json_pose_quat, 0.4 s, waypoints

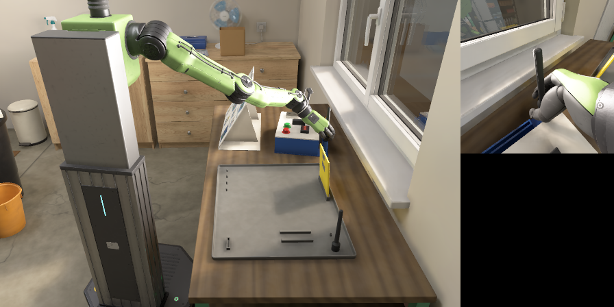R 379 -777 99, 45 -41 -80, -76 -65 -9, 25, tips 15 28 124, 24 68 126, 6 69 126, -10 40 66. Base. Camera -1110 -654 825, 85 18 -49, 19 -98 -2
{"arm": {"position": [0.379, -0.777, 0.099], "rotation": [0.092, 0.854, -0.410, 0.305], "gripper": 0.025, "thumb": [0.015, 0.028, 0.124], "index": [0.024, 0.068, 0.126], "middle": [0.006, 0.069, 0.126], "ring": [-0.010, 0.040, 0.066]}, "base": [0.000, 0.000, 0.000]}

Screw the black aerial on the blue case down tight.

{"arm": {"position": [0.370, -0.762, 0.100], "rotation": [0.113, 0.848, -0.421, 0.301], "gripper": 0.026, "thumb": [0.015, 0.026, 0.124], "middle": [0.007, 0.067, 0.125], "ring": [-0.010, 0.041, 0.066]}}
